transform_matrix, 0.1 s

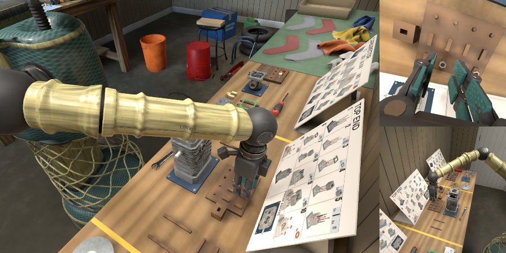R 873 -259 67, 0 0 -100, 24 97 0, 33. Base. Camera 877 -678 655, -27 70 -66, 94 33 -4
matrix: -0.971 0.239 -0.001 0.873 0.239 0.971 -0.002 -0.259 0.001 -0.002 -1.000 0.067; gripper: 0.033
base: 0.000 0.000 0.000

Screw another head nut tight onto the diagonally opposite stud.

matrix: -0.971 0.239 0.000 0.873 0.239 0.971 -0.002 -0.259 -0.001 -0.002 -1.000 0.062
